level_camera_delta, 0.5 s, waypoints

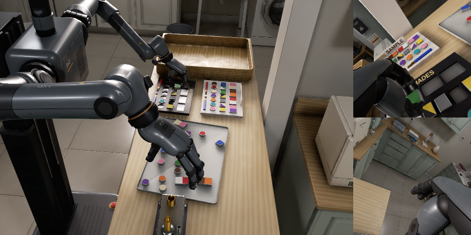R 6 582 540, 0 100 0, 91 0 -41, 96, tips 17 -13 122, 29 106 123, 6 107 125, -18 107 121. L 25 963 1425, -2 100 -3, -99 -2 14, 24, tips 17 -26 124, 25 -67 124, 6 -67 124, -13 -42 58. Base. Camera 1033, 1 63 77, 100 -2 0

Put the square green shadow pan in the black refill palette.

R500500500500499500500t500500500 L482532535499502500486t501493498i500504499m500504499r500501501 B500500500
